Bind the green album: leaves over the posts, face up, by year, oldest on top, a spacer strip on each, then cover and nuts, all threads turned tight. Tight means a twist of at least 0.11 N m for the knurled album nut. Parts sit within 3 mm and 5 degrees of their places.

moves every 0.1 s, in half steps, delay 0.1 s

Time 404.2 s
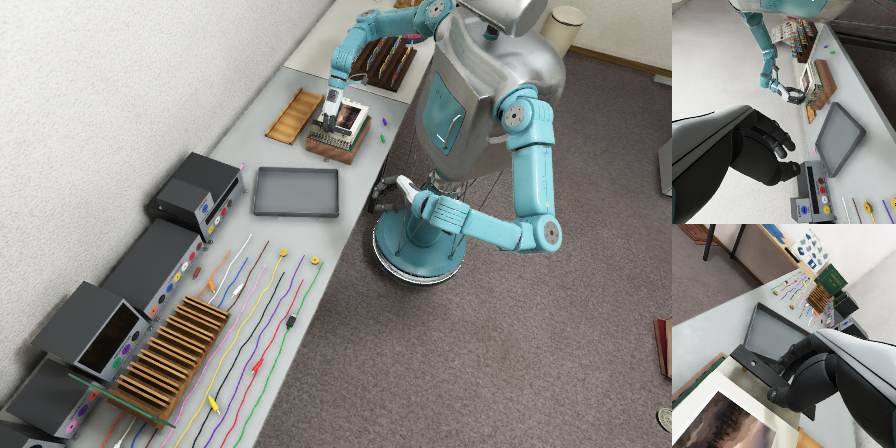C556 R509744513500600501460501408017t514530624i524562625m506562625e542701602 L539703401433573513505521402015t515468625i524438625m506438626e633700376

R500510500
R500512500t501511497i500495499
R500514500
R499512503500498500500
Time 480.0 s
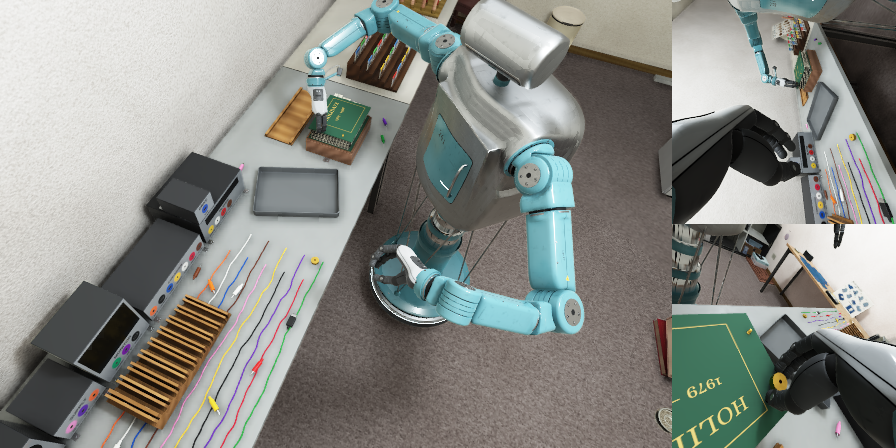C556 R498747517500600500517500401027t515526624i523568625m507568625e551674574 L534703351433573512505521402015t515468625i524438625m506438626e629700327

R500502500502392499500
R500502500502392499500
R500502500503392501500e441510437
R498500501501392502500
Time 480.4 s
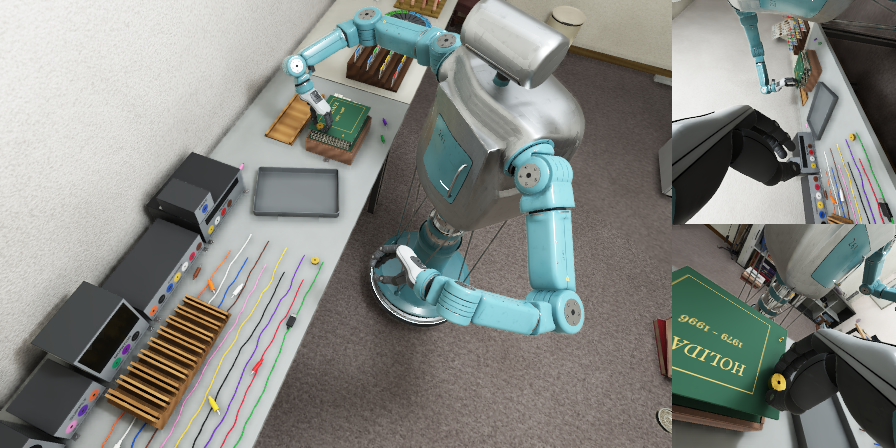C556 R498747517500600499582499443027t515526624i523568625m507568625e536679562 L534703351433573512505521402015t515468625i524438625m506438626e629700327

R498500501503398501500t500503500i500498500m500497500
R501502502503418501500t500504500i500497500m500496500
R503500501503442501500t500504500i500497500m500496500
R503500501502470499500t500499500i500496500m500496500
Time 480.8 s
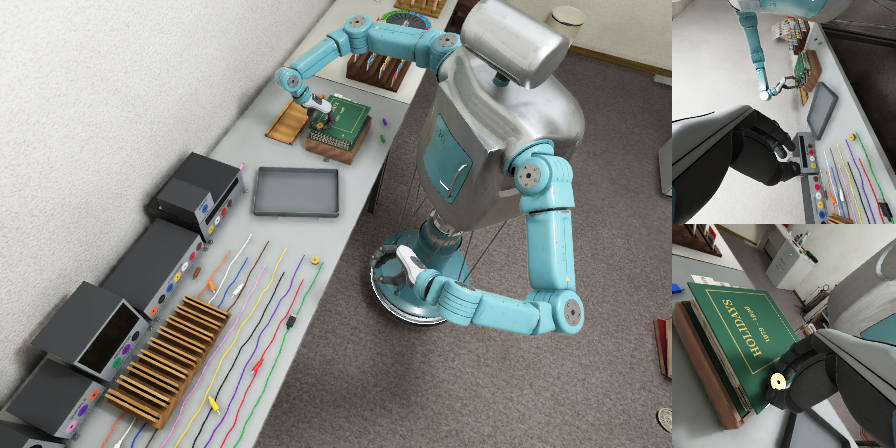C556 R498746517500600499600500506022t515528624i523566625m507565625e528680552 L534704351433573512505521402015t515468625i524438625m506438626e629700327

Rm500496500
R500502500i500496500m500495500
Rt499501500i500496500m500501500
hold
Ri500501500m500499499
Rt500508498i500499499m499495499
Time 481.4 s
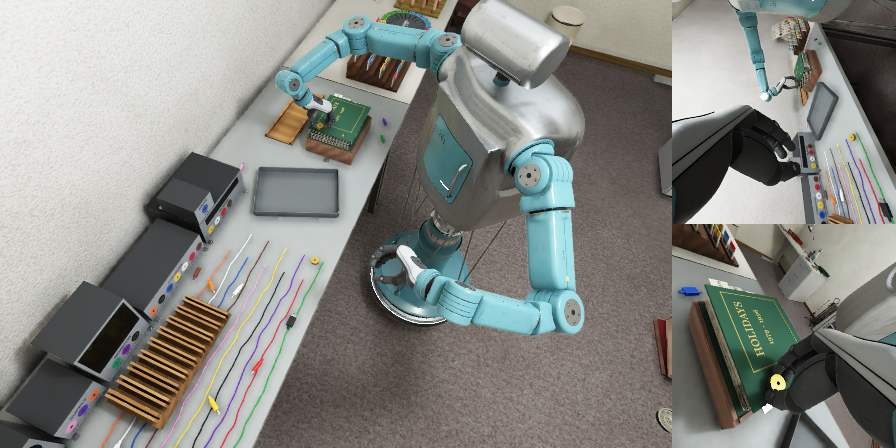C556 R499746517501600500599499514021t515526625i524562625m507563625e527680550 L534703351433573512505521402015t515468625i524438625m506438626e629700327

Rt501509498i500497499m499494499
R500500500500514500500t500507498m499496499e503492505
R500500500500536500500t500507498m500495498
R500500500501562502500t500509498i499496499m500495498
R500500500501582502500t501510498m500494498
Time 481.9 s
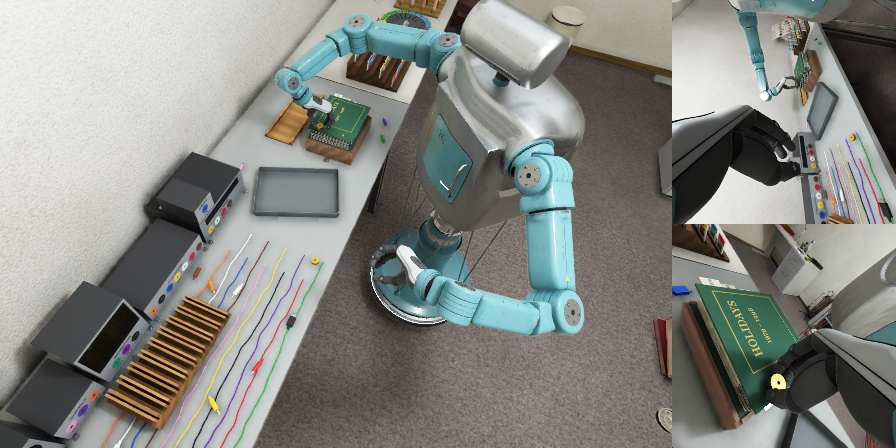C556 R499746517500600500600500502018t515528624i524561625m506561625e528679551 L534704351433573512505521402015t515468625i524438625m506438626e629700327

R500500500498594501500t502510498i499496499
R500500500498598501500t503511497
R500500500500600500500t503513497i499495498m500493497e551486557
R500500500500598500500t503514496i499494498m500492497
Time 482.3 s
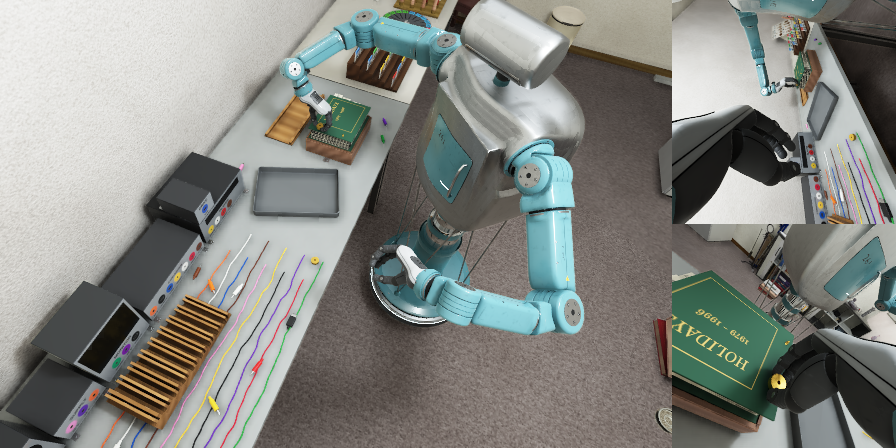C556 R499747517500600500580500441017t515528624i524561625m506561625e535679561 L534703351433573512505521402015t515468625i524438625m506438626e629700327

R502500499498598501500
R502500499498598501500
R500500500500598500500
R500500500500598500500
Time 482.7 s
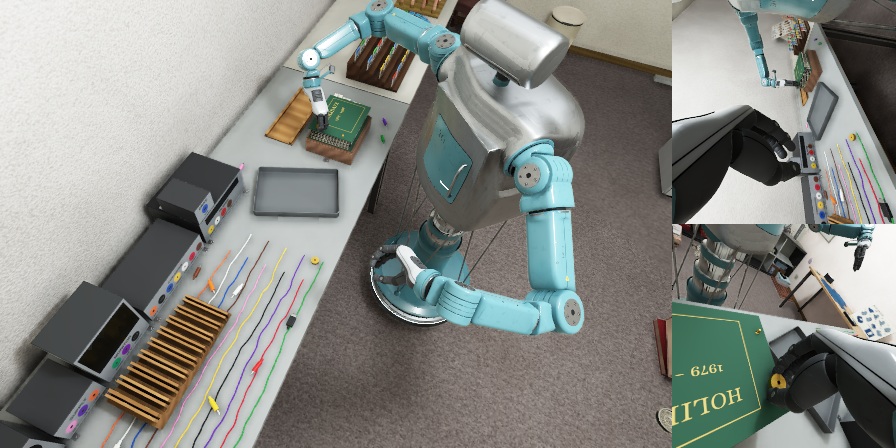C556 R498747517500600500520500402017t515529624i524561625m507561625e548675572 L534703351433573512505521402015t515468625i524438625m506438626e629700327

R503500501500590500500
R503500501499576503500
R503502501501568502500
R502500499500564500500
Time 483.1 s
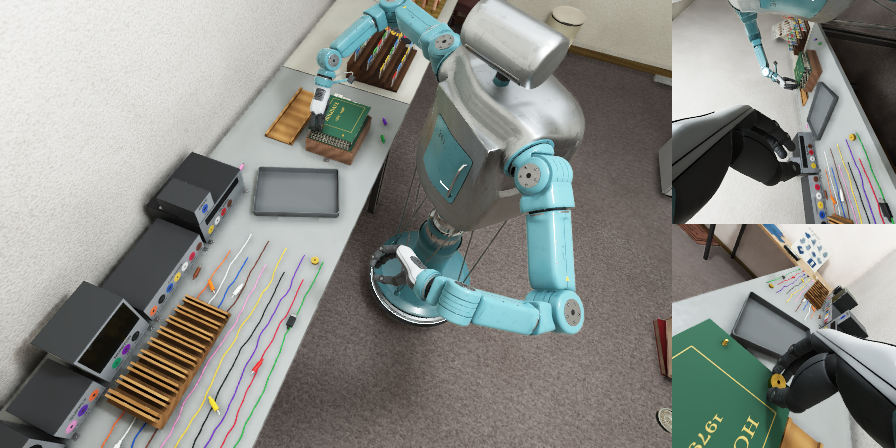C556 R498747517500600500457500410017t515529624i524561625m507561626e559671579 L534703351433573512505521402015t515468625i524438625m506438626e629700327

R502500499500562500500
R502502499500560500500
R504502498500564500500
R502502499500570500500
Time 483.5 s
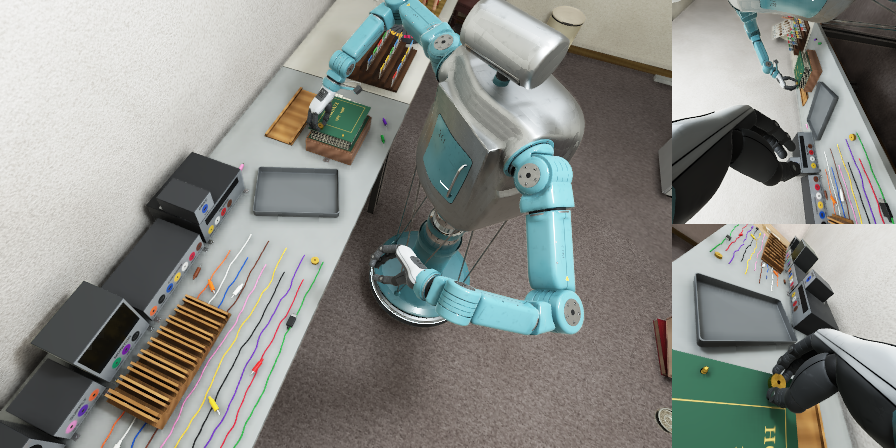C556 R498747517501600500421500439017t515529624i524561625m507561626e563669580 L534703351433573512505521402015t515468625i524438625m506438626e629700327

R502500499501576502500
R502500499503584501500
R499500498503592501500
R499500498503598501500e428532459
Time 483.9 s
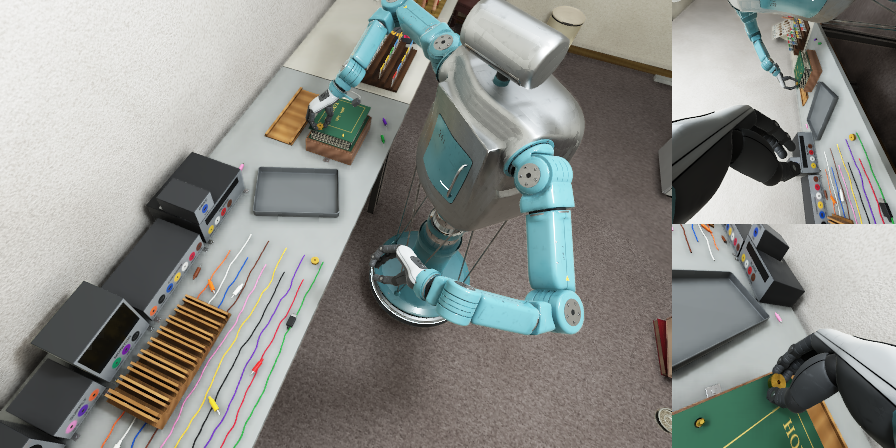C556 R498747517501600499401501490017t515529624i524561625m507561626e559672578 L534703351433573512505521402015t515468625i524438625m506438626e629700327

R500500500501600502500
R500500500503600501500
R500500500502596499500
R499500498502580499500
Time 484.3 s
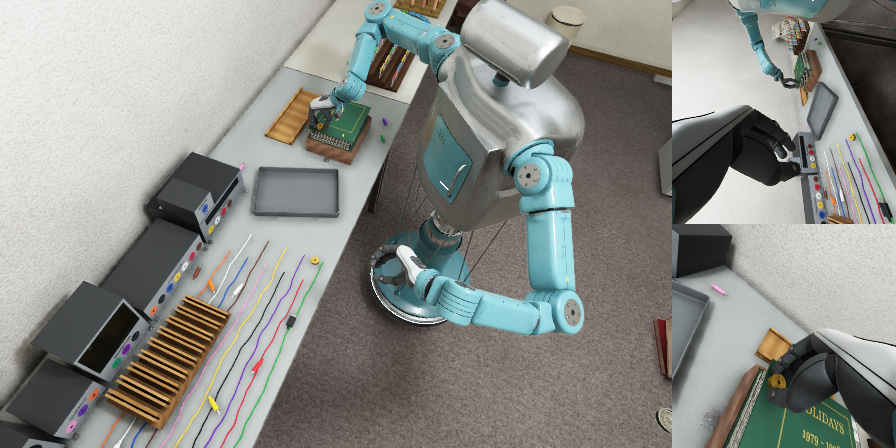C556 R498747517500600499419500558017t515529624i524561625m507561626e544679569 L534703351433573512505521402015t515468625i524438625m506438626e629700326

R499500498502560499500
R499500498502534499500
Rt503513497i498493498m499492496
hold
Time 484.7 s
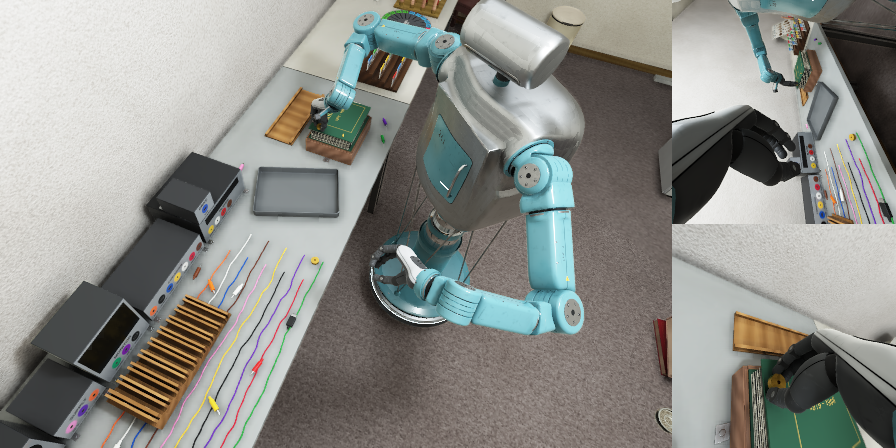C556 R498747517500600499453501588017t515529624i524561625m507561626e537683561 L534703351433573512505521402015t515468625i524438625m506438626e629700326

hold
Rt502507498i499496499m500496498
Rt500501500i501500500m501500501
Rt500499500i501501500m501501501
Rt500499500i500502500m500502500
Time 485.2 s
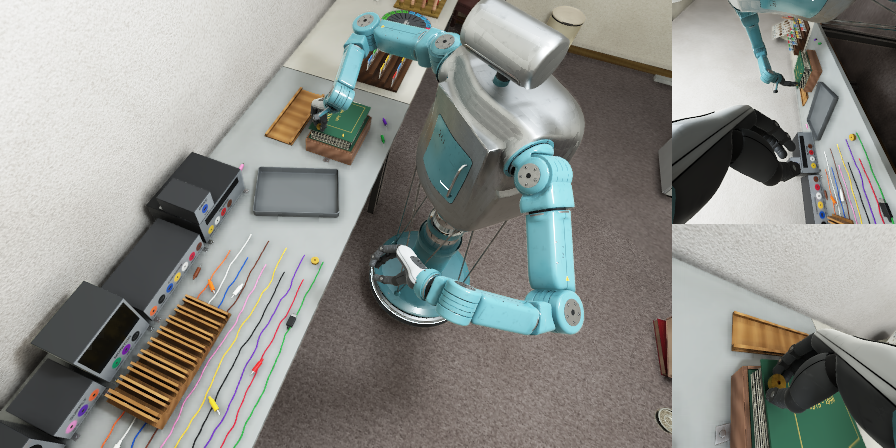C556 R498747517500600500453500588019t515528624i524562625m507562626e536683561 L534703351433573512505521402015t515468625i524438625m506438626e629700327

Rt500498500i500502500
R500500500t500497500i500503500m500503500
Rm500503500
Rt500499500
Ri500502500m500503500
Rt500501500
R500500500502490499500
R502500499500470500500i500501500
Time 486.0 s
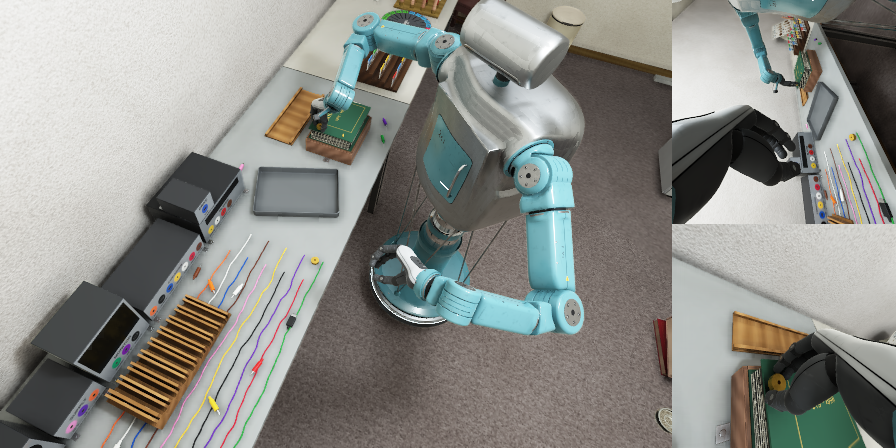C556 R498747517500600499453501588027t515525624i524566625m506568626e536683561 L534703351433573512505521402015t515468625i524438625m506438626e629700327

R502500499500444500500
R502500499500416500500m500500499
R500500500500400500500
R501500502498394501500
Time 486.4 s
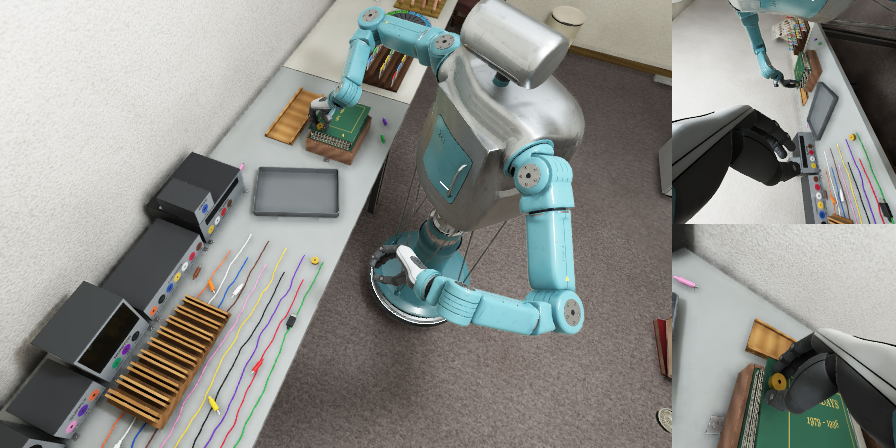C556 R498747517501600500423500564027t515526624i524567625m506568626e542680567 L534703351433573512505521402015t515468625i524438625m506438626e629700327

R503500501498392501500
R503500501498394501500
R501500502499402498500
R498500501497418499500
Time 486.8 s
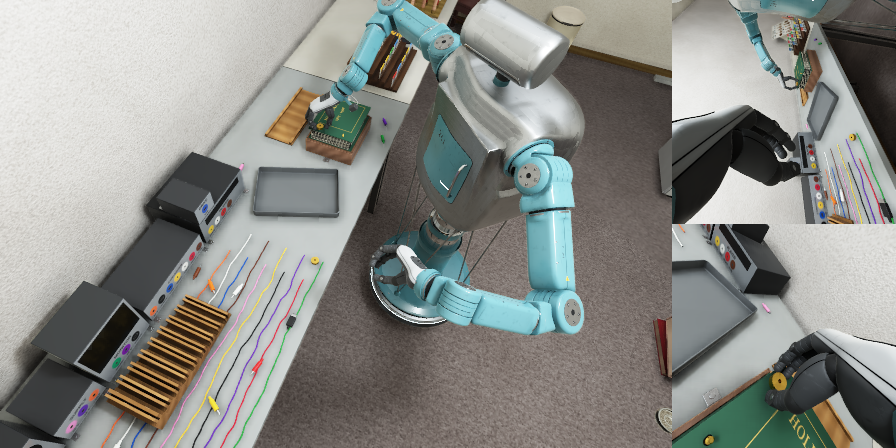C556 R499747517500600501400500491027t515526624i524567625m506568625e558672578 L534703351433573512505521402015t515468625i524438625m506438626e629700327

R497498499498430501500
R498498501498436501500
R499500503500438500500
R499500503500438500500
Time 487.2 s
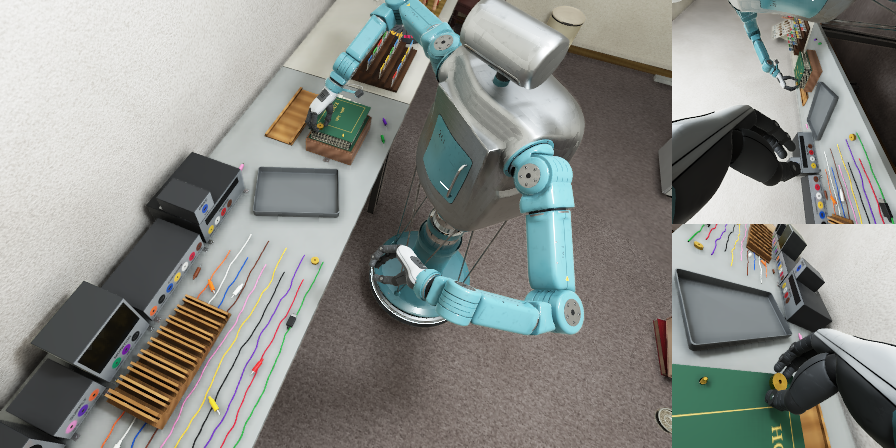C556 R499747517501600500420501440027t515526624i524567625m506568625e563669580 L534703351433573512505521402015t515468625i524438625m506438626e629700327

R498500501500438500500
R499500498500434500500
R501500497500424500500
R499498498498414501500
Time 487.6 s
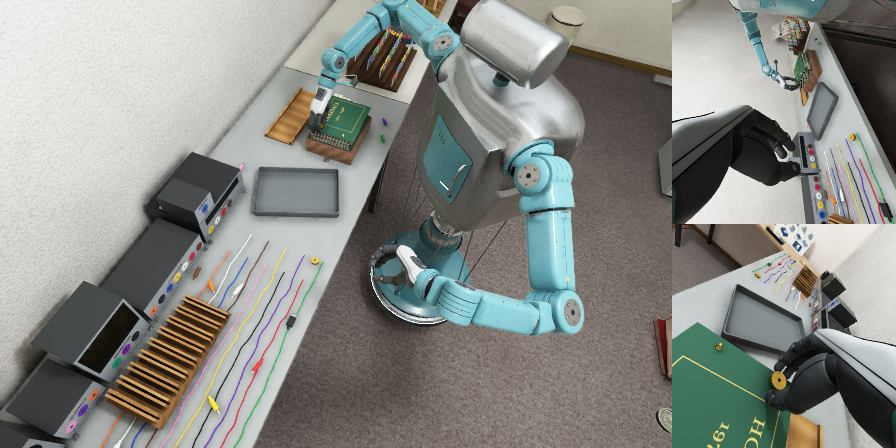C556 R498747518500600501454501411027t515526624i524567625m506568625e560671579 L534703351433573512505521402015t515468625i524438625m506438626e629700327

R499500498497404499500e438520465
R499500498500396500500
R499498498501392502500
R502502499500392500500
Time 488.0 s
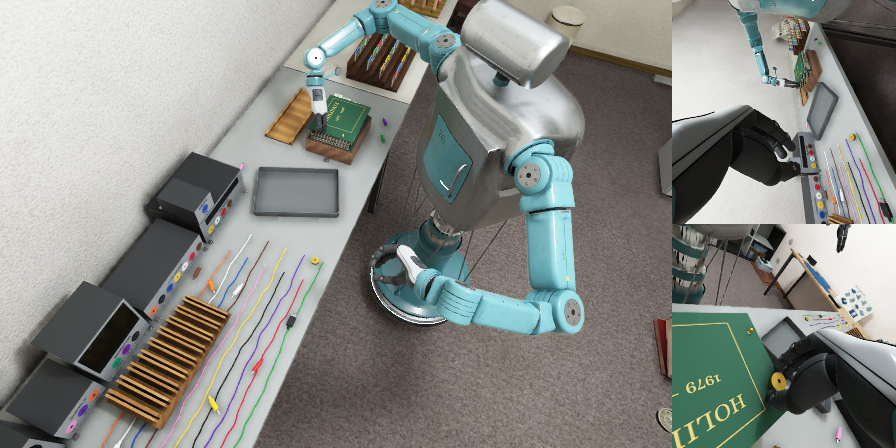C556 R498746517500600500521500402027t515526624i524567625m506568625e548675572 L534703351433573512505521402015t515468625i524438625m506438626e629700327

R500502500502392499500
R498502501502392499500e437512434
R498500501503392501500
R500500500503394501500t500502500i500498500m500499500
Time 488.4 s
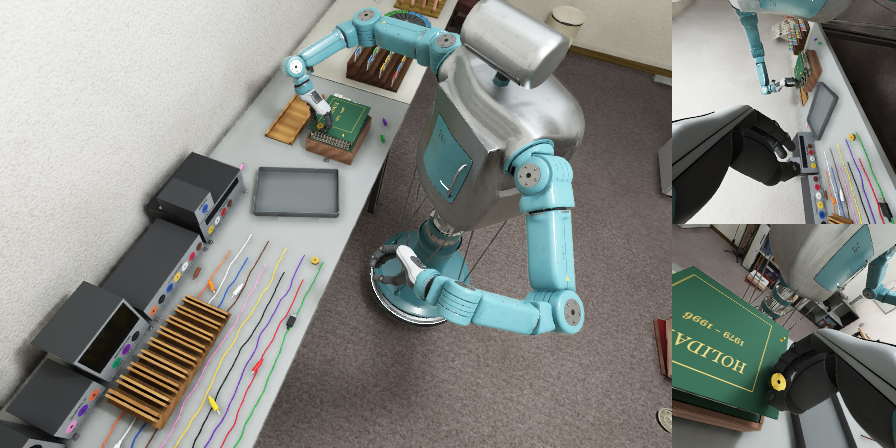C556 R498747517500600499584499446027t515526624i524567625m506568625e534679559 L534704351433573512505521402015t515468625i524438625m506438626e629700327

R501502502503410501500t500505500i500495500m500496500
R501502502503434501500
R501502502501464502500t500505500i500495500m500496500
R503500501500486500500t500499500m500496500
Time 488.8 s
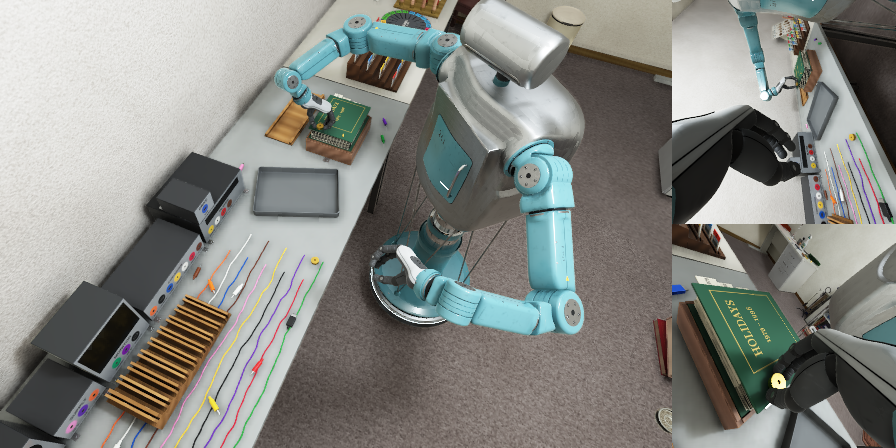C556 R498746517500600500600500508021t516529625i524564625m506565625e528680551 L534703351433573512505521402015t515468625i524438625m506438626e629700327

Rt499501500i499499500m500501500
Rt500506498i499498499m500499499
R500502500t500511497i499497499m500498499
Rt500513496i499496498m500496498e497492499
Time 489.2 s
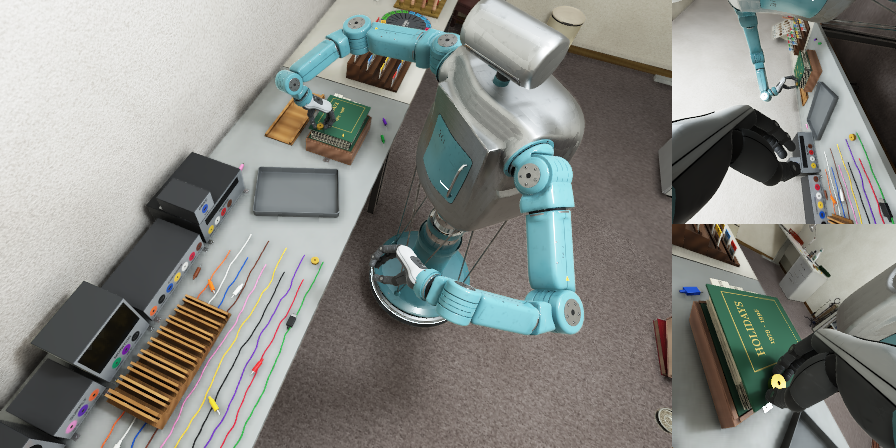C556 R498746517500600500599500514019t516528625i524562625m506564625e527680551 L534703351433573512505521402015t515468625i524438625m506438626e629700327

Rm500496499
Rt500511497
R502500499500502500500
R502500499500518500500
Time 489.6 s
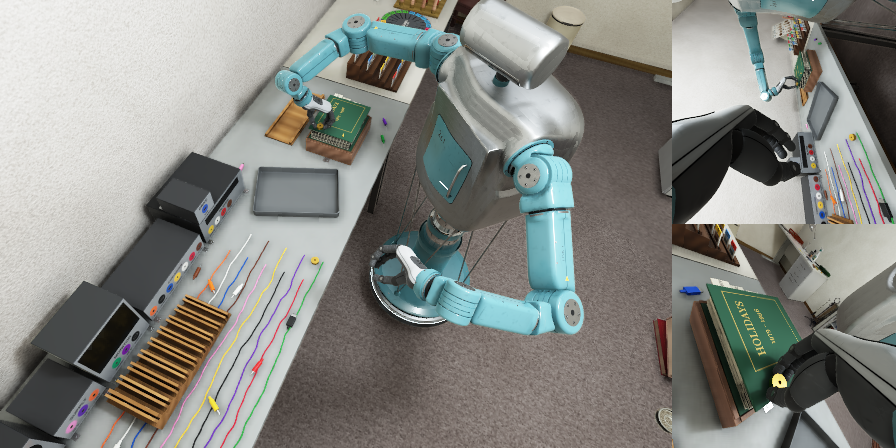C556 R498747517500600500599500514018t516530624i523562625m506563625e527679550 L534703351433573512505521402015t515468625i524438625m506438626e629700326

R502500499500540500500
R502500499500566500500
R502500499500588500500
R502500499500598500500
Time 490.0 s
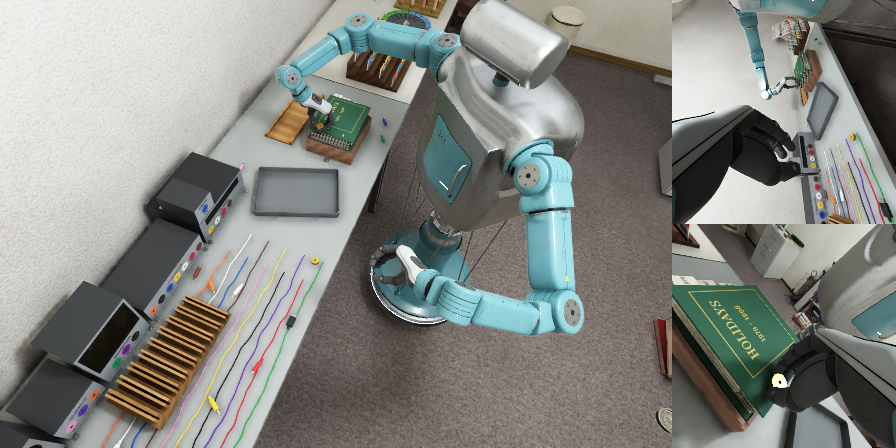C556 R498747517500600500598500478018t516530624i523562625m506564625e529680553 L534703351433573512505521402015t515468625i524438625m506438626e629700326

R501500497500598500500
R501500497500598500500e553484556
R499500498498598501500
R499500498498598501500
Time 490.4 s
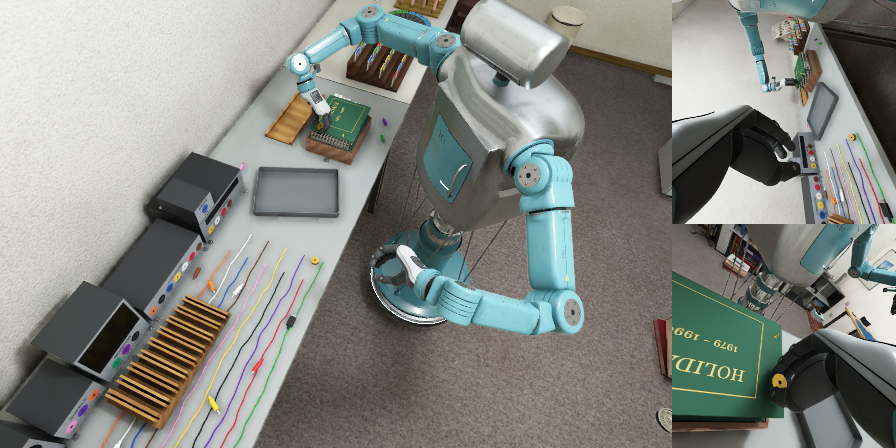C556 R499747517500600501558500419018t516530624i523562625m506564625e539678564 L534703351433573512505521402015t515468625i524438625m506438626e629700327

R499500498500598500500
R497500499500598500500
R497500499498598501500
R497500499499588503500
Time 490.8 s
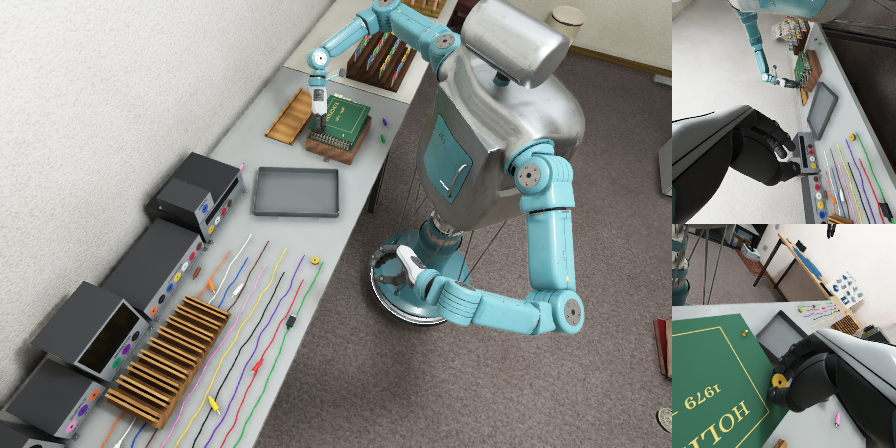C556 R499747517501600501490501400018t516530624i523562625m506564625e552674575 L534704351433573512505521402015t515468625i524438625m506438626e629700327

R497500499500574500500
R497500499500568500500t500510498i500496500m500495498
R497500499498566501500
R498500501498562501500
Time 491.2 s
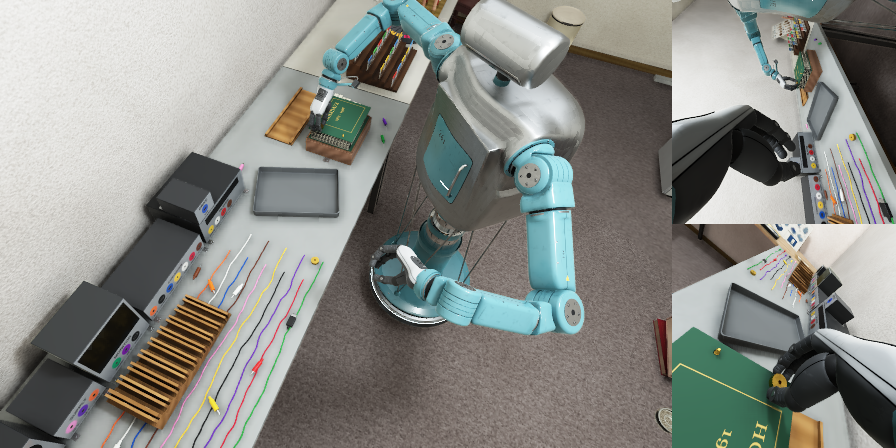C556 R499747517500600501440501420018t515530624i524562625m507564625e561670579 L534703351433573512505521402015t515468625i524438625m506438626e629700327

R498502501500562500500
R498502501500566500500
R498502501500574500500
R496502502500580500500
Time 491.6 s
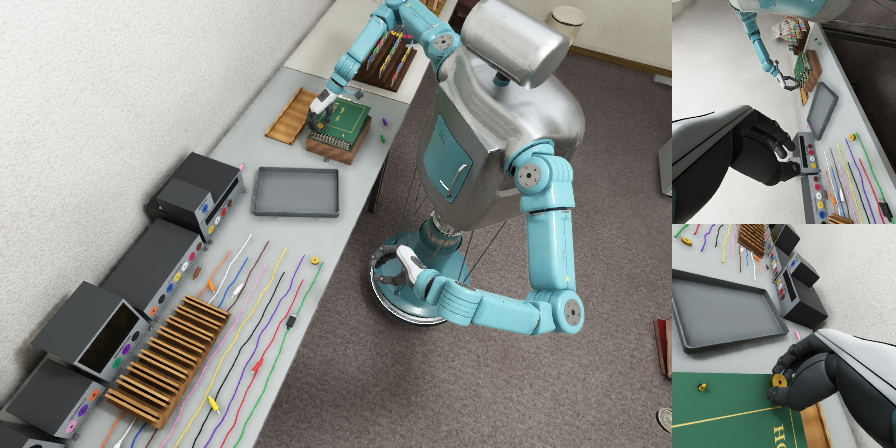C556 R499747517500600500410500456017t515530624i524562626m507564625e562669580 L534703351433573512505521402015t515468625i524438625m506438626e629700327

R496500502500588500500
R496500502500596500500
R496502502501598502500e430532458
R497502504501600502500
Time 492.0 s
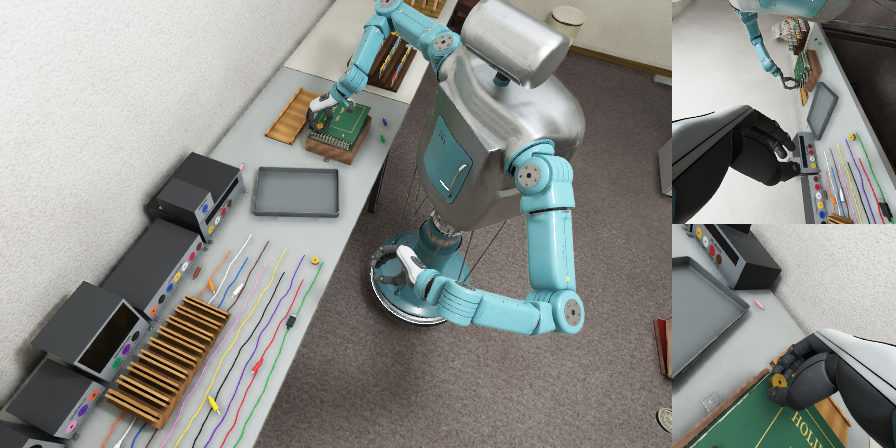C556 R498747517501600499402501520017t515530625i524562626m507564625e555674576 L534703351433573512505521402015t515468625i524438625m506438626e629700327

R497500504502600499500
R499502503502596499500
R501500502502578499500
R501500502502554499500
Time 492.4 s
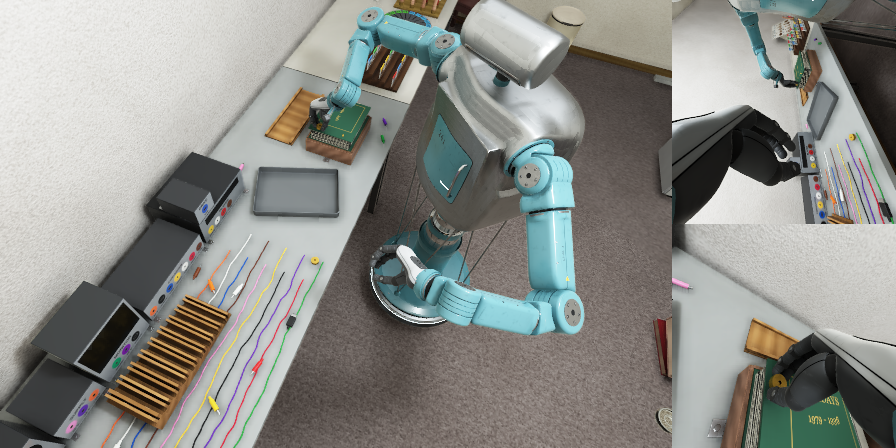C556 R498747517500600500438500578017t515530625i524561626m507564625e540681565 L534704351433573512505521402015t515468625i524438625m506438626e629700327

R501500502502528499500
hold
hold
Rt501507498i499498499m499496498
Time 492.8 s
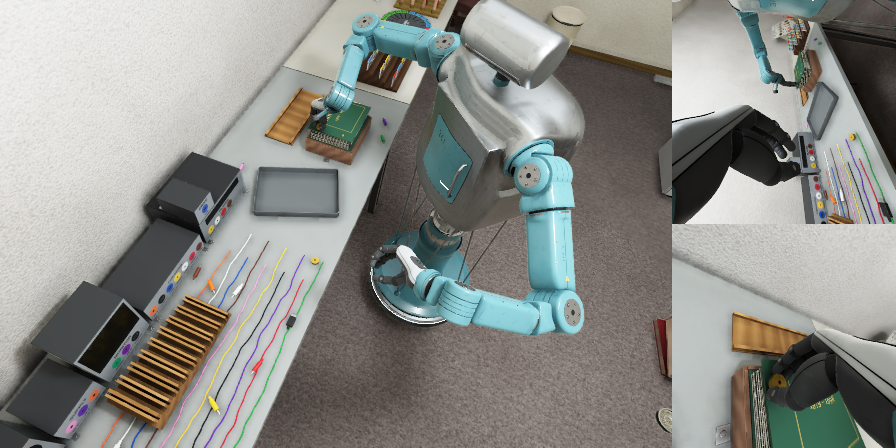C556 R498747517500600500453500588017t515530625i524561626m507564625e536684560 L534703351433573512505521402015t515468625i524438625m506438626e629700327

Rt500502500i500499500m500499500
Rt500499500i500501500m500501500
Rt500499500i500501500m500502500
Rt500498500i500502500m500502500
Rt500498500i500503500m500503500
Rt499497500i500504500
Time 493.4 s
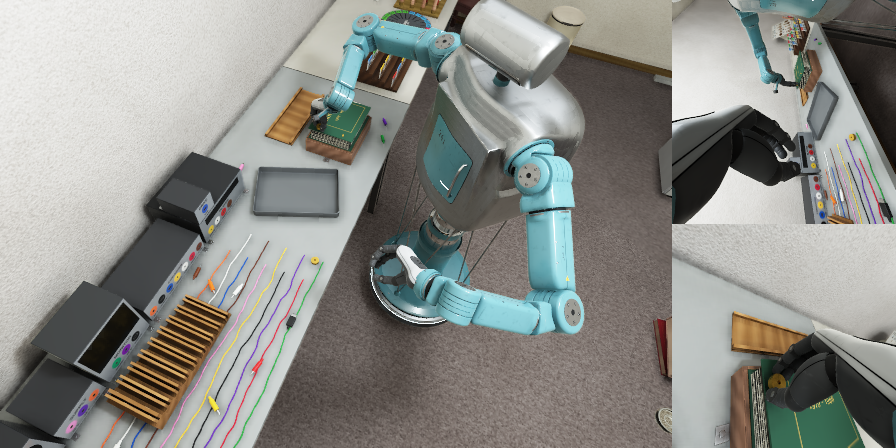C556 R498747517500600500453500588022t516528625i524563626m507566625e536684560 L534703351433573512505521402015t515468625i524438625m506438626e629700327

Ri500503500m500501500
Ri500503500
hold
R500500500498496501500t500500499
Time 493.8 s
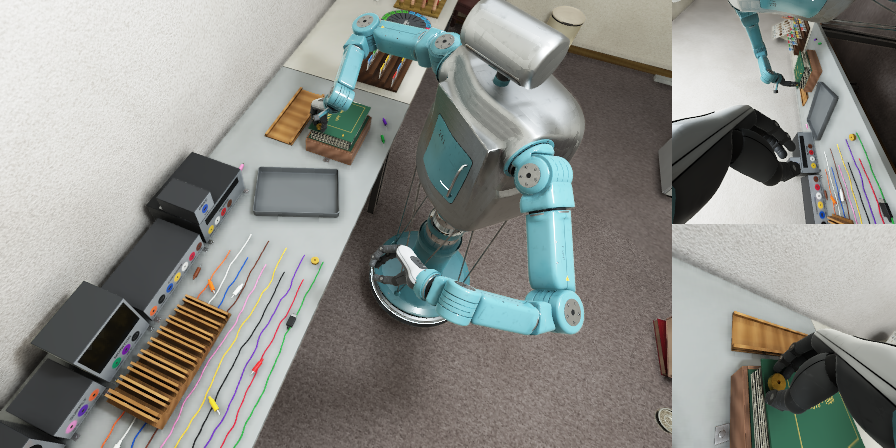C556 R498747517500600500453500588027t515525625i524568626m507568625e536684560 L534703351433573512505521402015t515468625i524438625m506438626e629700327

R500500500498476501500e510486515
R503500501500452500500t500501500i499500500
R503500501500426500500
R502500499500410500500t500503500i500495499m500497500
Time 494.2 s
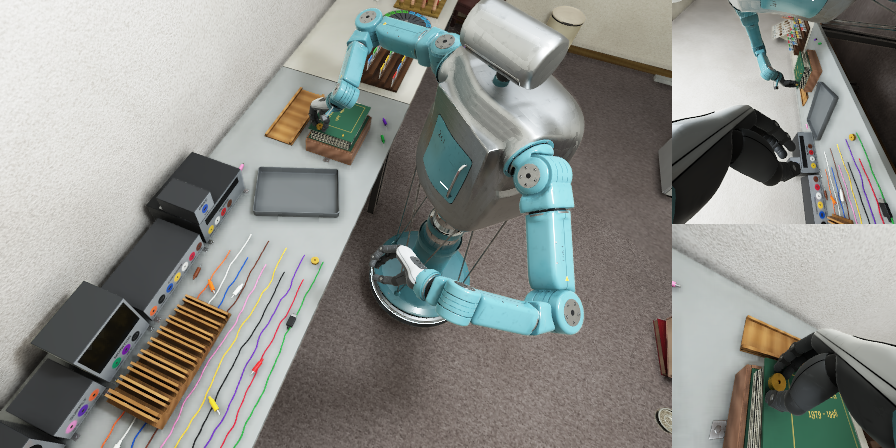C556 R498747517500600500433500574027t515525624i524568626m507567625e539681564 L534704351433573512505521402015t515468625i524438625m506438626e629700326

R500500500500418500500t500506500i500494500m500496501
R498500501500440500500i500494500m500496500
R497500499500468500500t500505500i500495500m500495500
R500500500498494501500t500499500i500499500m500497500
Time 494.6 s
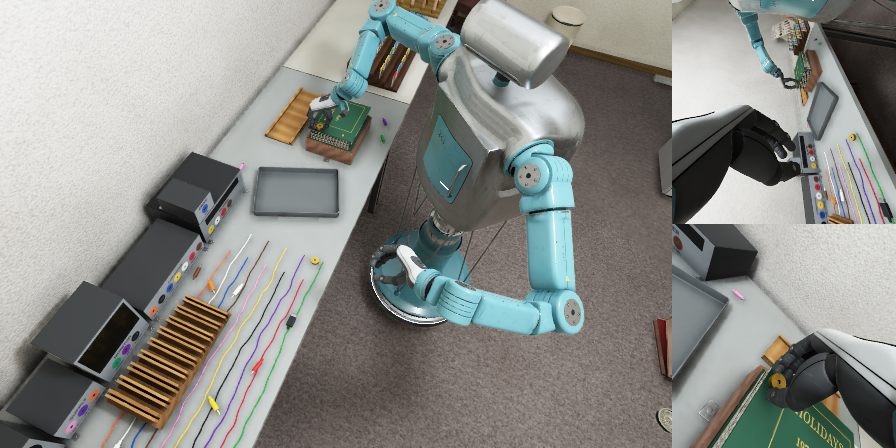C556 R498747517500600501405500531020t515529625i524563626m507564626e550676573 L534703351433573512505521402015t515468625i524438625m506438626e629700326

R500500500498520501500t500505498i500498499m500498499
R500500500500544500500t501509497i499496498m500497498
R498502501500568500500t501513496i499495498m499495497e448522458
R498500501500582500500t501511497
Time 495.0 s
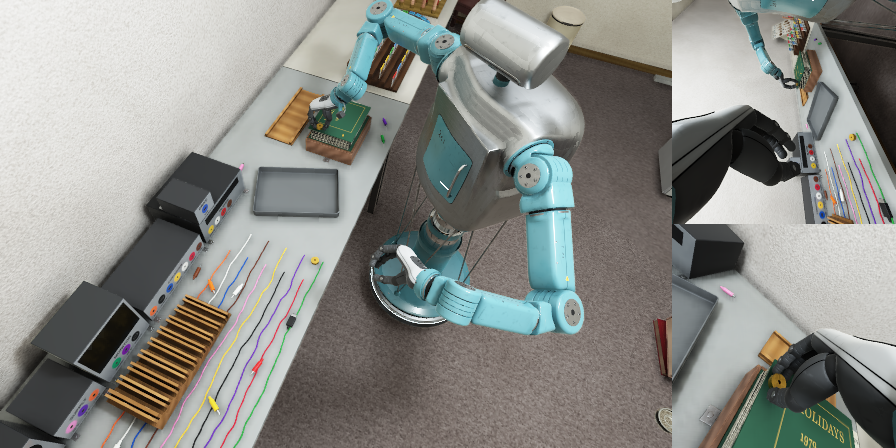C556 R498747517500600500413500549018t515530624i524562625m507563625e547678571 L534703351433573512505521402015t515468625i524438625m506438626e629700326

R498498501500572500500
R501500502502552499500t504511497
R501500502502528499500
hold
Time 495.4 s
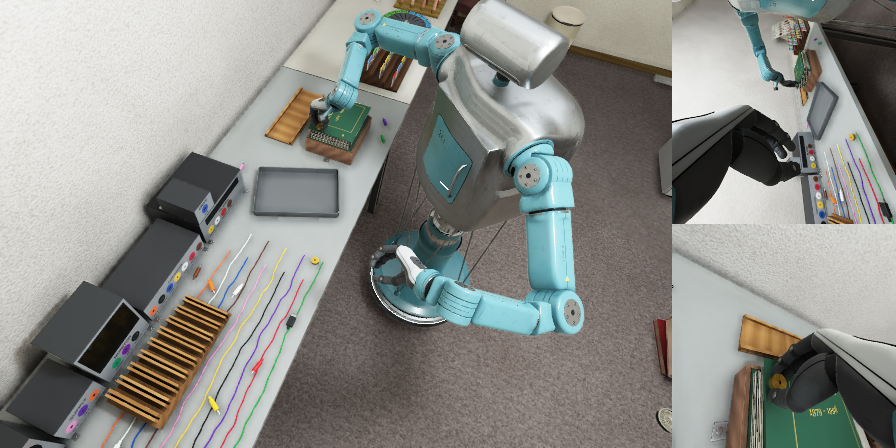C556 R498747517500600500444500583017t513530624i524562625m506563625e538682563 L534704351433573512505521402015t515468625i524438625m506438626e629700327

R500500500500502500500t504509498i499496499m500496499
Rt504510498
Rt504511498i499495499
Rt503508498i499496499m500497499
Rt501502500i500499500m500499500
Rt500499500i500501500m500501500
Rt500498500i500502500
Ri500502500m500502500
Rt500498500i500503500m500503500
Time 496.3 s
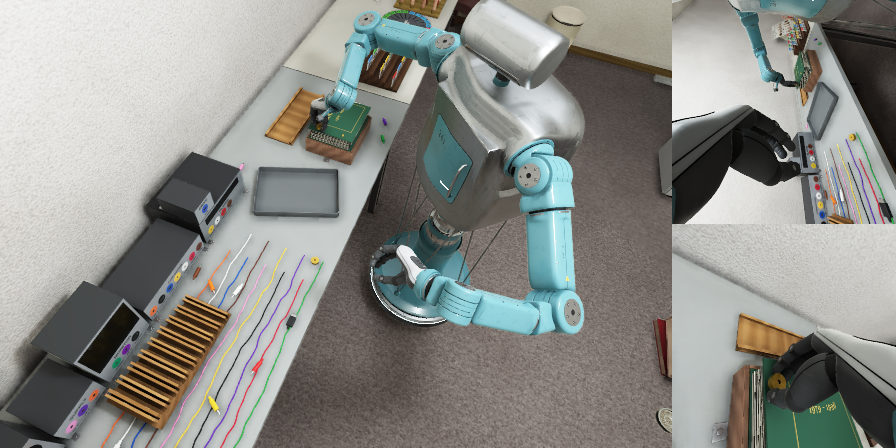C556 R498747517500600500446500584022t514528624i524564625m506565625e537683562 L534703351433573512505521402015t515468625i524438625m506438626e629700327

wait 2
Rt501499500i500502500
Rm500501500
R500500500500494500500i499501500
R500500500500476500500
R502500499500454500500
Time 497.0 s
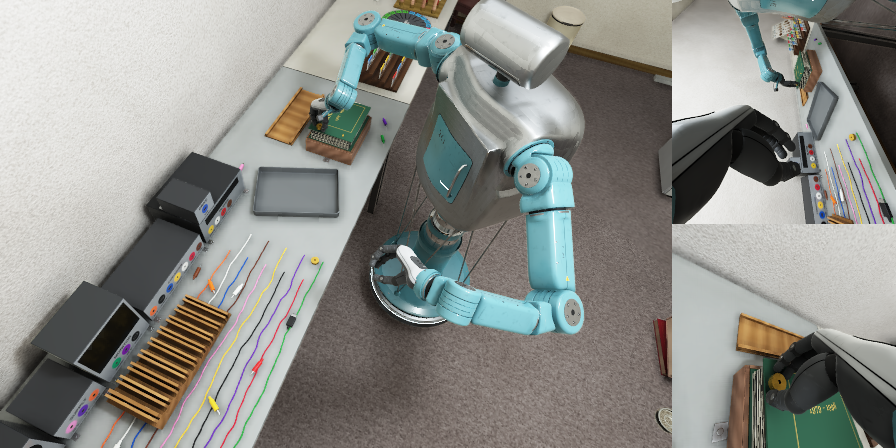C556 R498747517500600500444500583026t515526624i524567625m506567625e537683562 L534703351433573512505521402015t515468625i524438625m506438626e629700327

R503500501500428500500
R503500501498408501500
R501500502498400501500
R501498502500402500500
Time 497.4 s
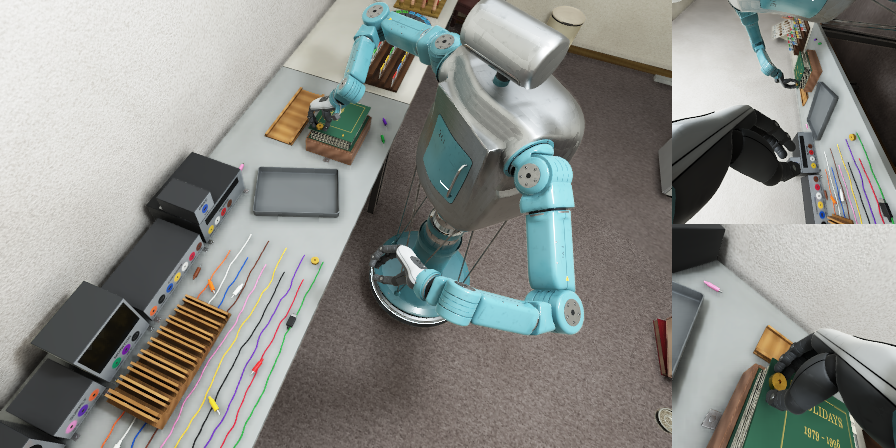C556 R498747517500600500412500547026t515526624i524567625m506568625e547678571 L534703351433573512505521402015t515468625i524438625m506438626e629700327

R500498500500420500500
R498498501498442501500
R498500501498470501500
hold
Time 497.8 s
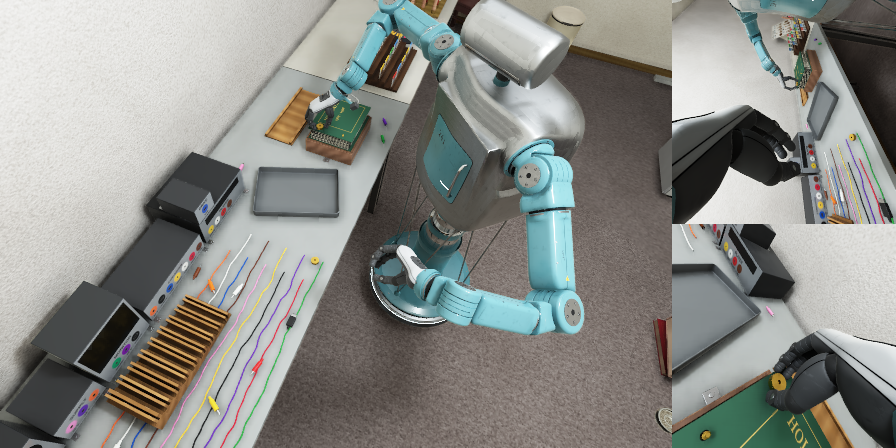C556 R498747517500600500400500490026t515526624i524567625m506568625e558672578 L534703351433573512505521402015t515468625i524438625m506438626e629700327

hold
Rt501504500i500497500m500497500
Rt501505500i500495500m500495500
Rt500505500i500495500
Rt500499500i500495500m500495500
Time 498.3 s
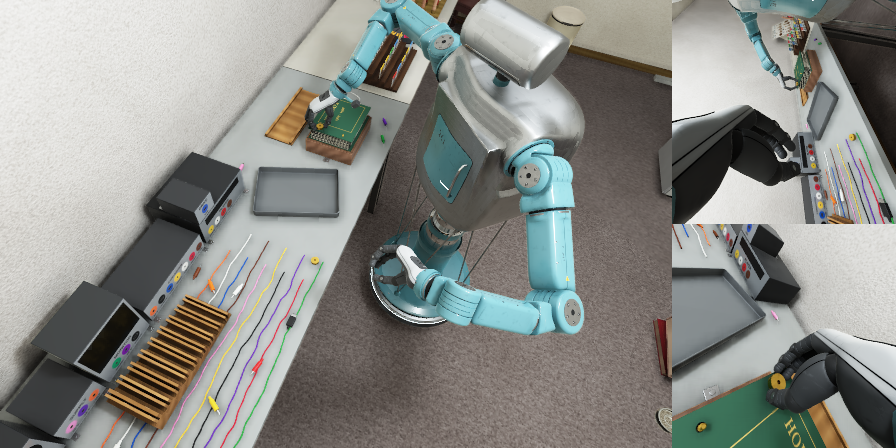C556 R498747517499600500401499486022t515528625i524565625m506565625e559671579 L534703351433573512505521402015t515468625i524438625m506438626e629700327

Rt500499500i500499500m500497500
Rt501512497i499495498m500495498
Rt502524492i498490496m500491495
Rm500492496
Rt502521493
R499500498500510500500m500492497
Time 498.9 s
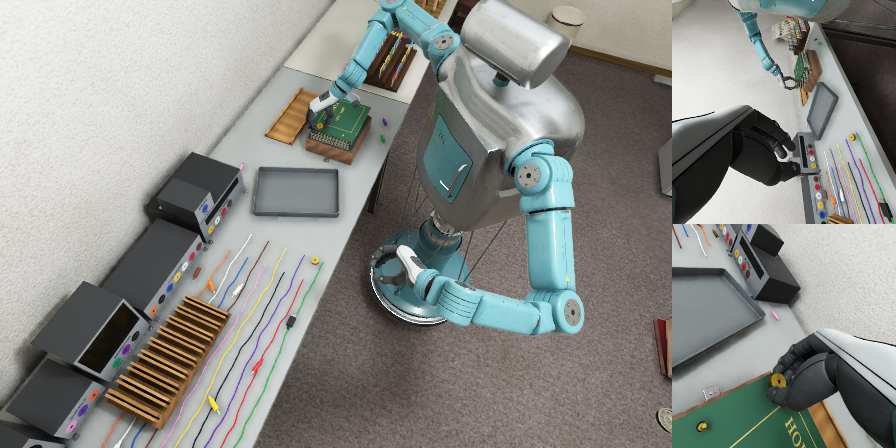C556 R498747517500600500401500487016t516530624i523562625m506562625e559671579 L534703351433573512505521402015t515468625i524438625m506438626e629700327

R499500498500522500500i499490497
R500500500500534500500
R498500501500542500500t503521493m499491496
R498500501500546500500t504523492i498490497m499490495
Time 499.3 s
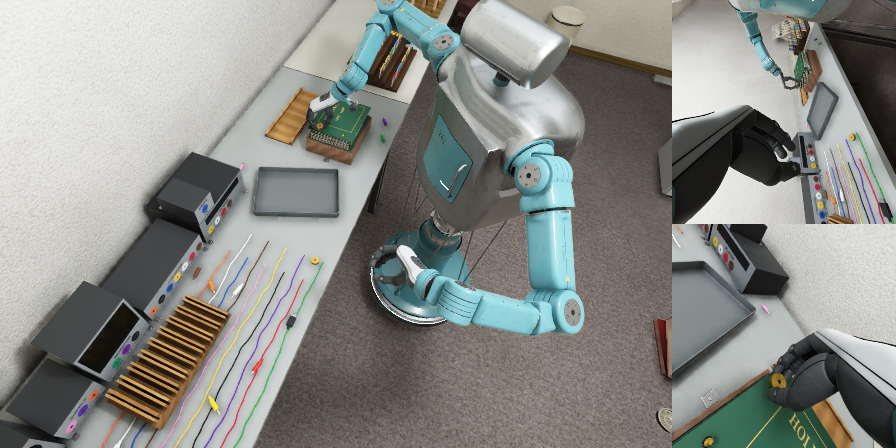C556 R498747517500600500400500505016t513531624i524561625m507562625e557673577 L534703351433573512505521402015t515468625i524438625m506438626e629700327

R498500501500546500500t506524492i498490497m499489495e464512479
R498500501500538500500t507527490i498489496m500487494
R499500503502526499500t508528489i497488496
R499500503502514499500t509528489
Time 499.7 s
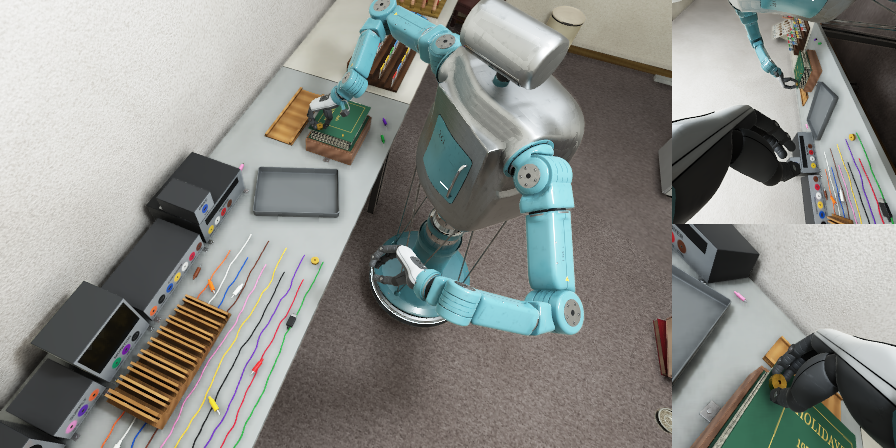C556 R498747517500600500406500534015t511531624i525560625m507562625e550676573 L534704351433573512505521402015t515468625i524438625m506438626e629700326

Rt510528489i497489496
hold
R501500502
R501500502500504500500t511528489m498486494
R501500502500522500500
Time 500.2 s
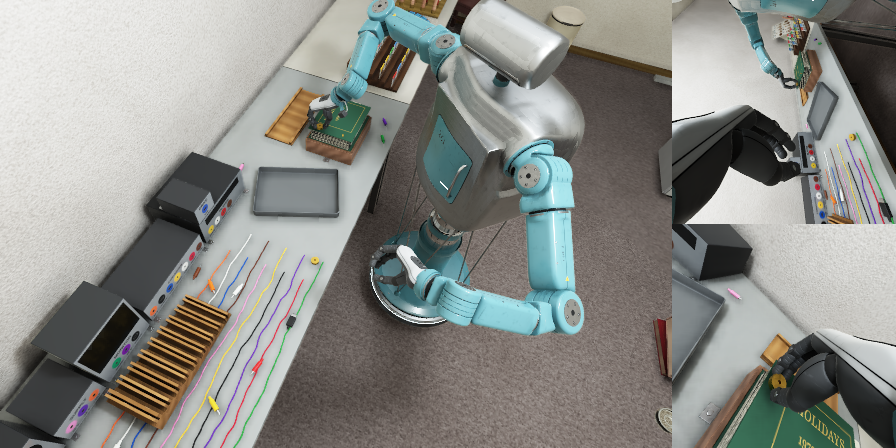C556 R498747517500600500407500538015t511531624i524560625m507563625e549676572 L534703351433573512505521402015t515468625i524438625m506438626e629700326

R501500502500534500500t512528489
R499500503500524500500
R499500503500510500500
hold
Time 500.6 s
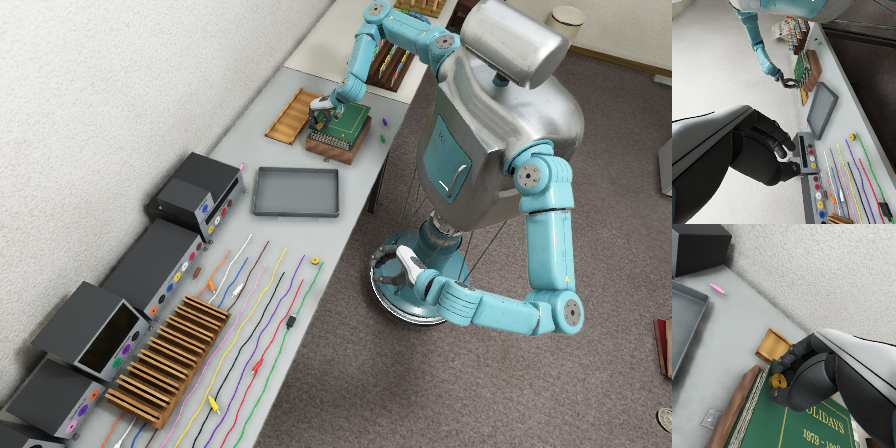C556 R498747517500600500414500552015t512531624i524561625m506562625e545678570 L534704350433573512505521402015t515468625i524438625m506438626e629700326

hold
R501500502501520497500t513528488i497487495
R501500502499536498500
R498500501500528500500
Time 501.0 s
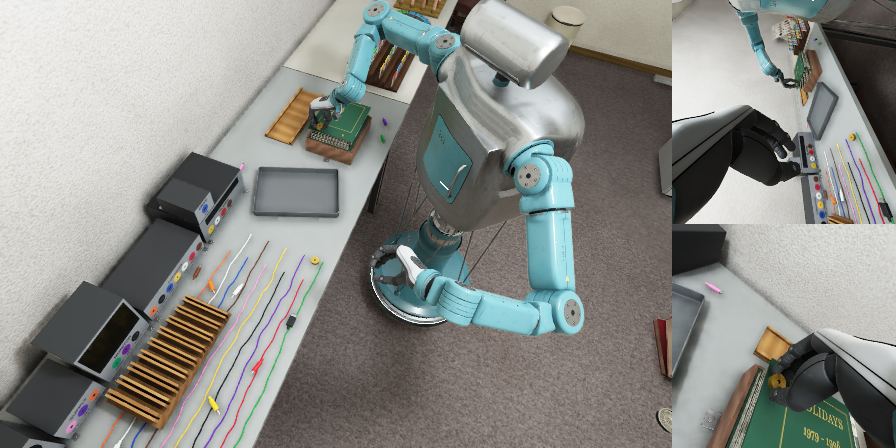C556 R498747517500600500418500557015t512531624i525561625m506561625e544679569 L534703351433573512505521402015t515468625i524438625m506438626e629700326

Ri497484494m500491496
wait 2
Rt507514496i498492498m500496498
Rt499500500i499500500m499500500
Rt500499500i500501500m500501500
